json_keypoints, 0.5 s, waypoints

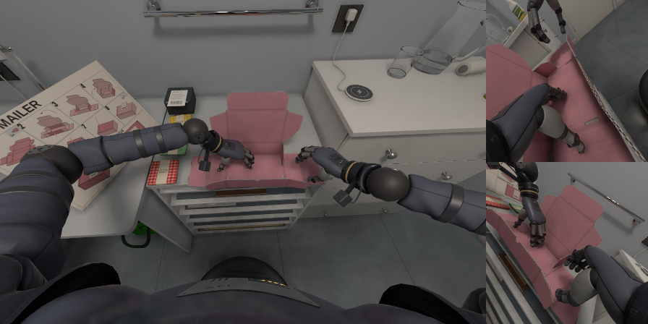R 444 -177 868, 25 27 -93, 79 50 36, 51, tips 15 14 124, 21 80 125, 4 80 125, -12 80 122, -27 83 110. L 485 55 797, 5 1 -100, -20 98 0, 96, tips 16 12 123, 21 -104 125, 4 -106 125, -12 -107 121, -28 -103 103. Base. Camera 119 4 1355, 57 3 -82, 6 -100 0
{"right": {"points": [414.2, -209.2, 979.5, 416.4, -194.3, 855.3, 472.0, -158.8, 880.7], "thumb": [14.6, 14.0, 124.0], "index": [21.3, 79.7, 125.3], "middle": [4.3, 79.8, 125.0], "ring": [-12.3, 80.0, 121.6], "little": [-27.3, 82.6, 109.6]}, "left": {"points": [479.3, 53.7, 916.6, 473.5, 111.8, 796.7, 496.5, -1.9, 796.7], "thumb": [15.5, 12.0, 122.8], "index": [21.0, -104.1, 124.8], "middle": [4.2, -106.2, 125.3], "ring": [-12.4, -107.0, 121.5], "little": [-27.7, -103.0, 103.0]}, "base": [0.0, 0.0, 0.000]}

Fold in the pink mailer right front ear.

{"right": {"points": [392.6, -215.3, 932.8, 407.6, -186.2, 812.1, 448.8, -141.8, 848.7], "thumb": [14.7, 14.0, 124.0], "index": [21.5, 79.9, 125.2], "ring": [-12.3, 80.3, 121.6], "little": [-27.2, 82.4, 109.7]}, "left": {"points": [480.9, 53.3, 905.2, 472.4, 116.5, 788.2, 495.6, 3.0, 782.7], "thumb": [15.3, 12.2, 123.2], "index": [21.1, -105.9, 123.8], "middle": [3.5, -100.3, 127.5], "ring": [-12.5, -106.6, 121.6], "little": [-28.2, -104.0, 102.2]}}
